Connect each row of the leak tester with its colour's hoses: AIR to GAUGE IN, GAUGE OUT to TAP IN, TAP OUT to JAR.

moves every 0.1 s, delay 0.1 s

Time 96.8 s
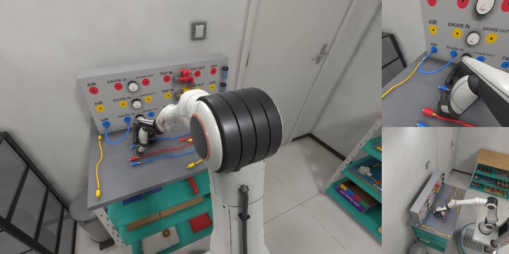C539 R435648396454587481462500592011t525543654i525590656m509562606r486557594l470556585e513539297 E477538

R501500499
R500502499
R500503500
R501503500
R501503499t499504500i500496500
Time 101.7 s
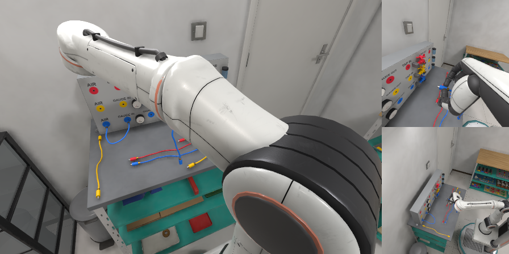C539 R473578390500588547593484532000t526551654i527578656m509564589r486561580l469559573e520535274 E477538

R509529542505513486500
R500537553505508485500
R497540553505503486500t503513494
R497544549505499486500
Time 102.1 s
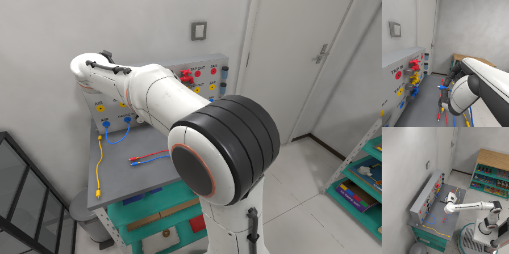C539 R476592410523582552591463517000t526551654i527578656m509564589r486561580l469559573e504539292 E477538

R497548544504497486500
R497553538504496486500
R498557532504495487500
R498557527504493487500
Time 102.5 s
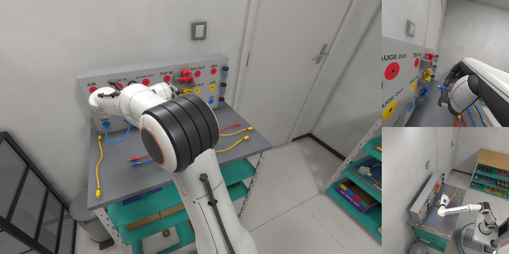C539 R476613428536573558581445519000t527551654i527578656m509564589r486561580l469559573e492549307 E477538

R498553525504491487500
R499543524503491489500
R499534523501492491500
R499523518500494494500
